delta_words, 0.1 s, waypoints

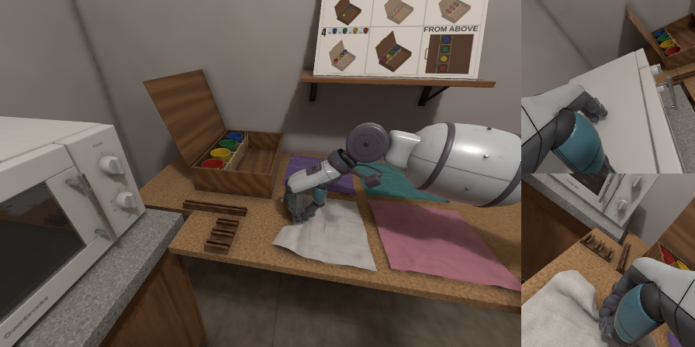R 112 398 431, -2 100 3, -98 -2 18, 0, tips 22 47 152, 30 64 154, 6 62 153. L -486 114 153, 0 100 0, 20 0 -98, 119, tips 21 14 152, 30 -130 154, 6 -130 154. Base. Head -12 31. Camera 1327, 0 52 85, 100 0 0

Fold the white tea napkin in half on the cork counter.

R right 4 up 12 near 1 tipaway 0t501508497i500492497m500499499 L right 0 B501500500 E503504
